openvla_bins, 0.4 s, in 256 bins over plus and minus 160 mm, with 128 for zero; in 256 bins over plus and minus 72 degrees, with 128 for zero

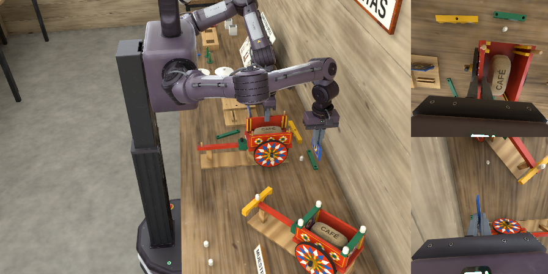R 397 15 1396, 5 78 62, -100 9 -2, 5. L 257 -81 1654, 5 78 63, 7 62 -78, 7. Base. Camera 1153, -5 -78 -62

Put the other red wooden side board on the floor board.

128 128 128 128 128 128 0 128 133 132 128 128 128 0 128 128 128
